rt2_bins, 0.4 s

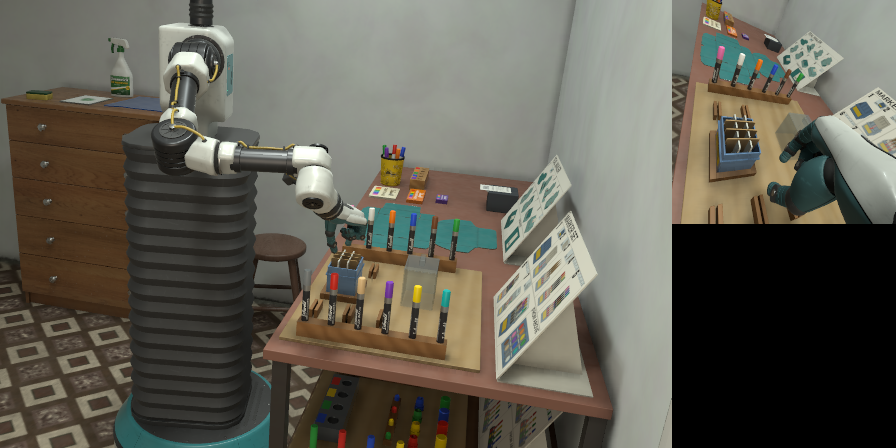R 413 -430 188, 1 26 -97, 70 69 19, 15, tips 15 26 125, 15 68 125, 7 43 74, -10 40 66, -21 39 59. Base. Camera 411 -1879 731, -1 95 -32, 100 3 7

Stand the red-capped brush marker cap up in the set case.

0 125 86 131 147 142 77 215 128 128 128 128 128 128 128 128 128 128 128 128 128 128 128 128 128 128
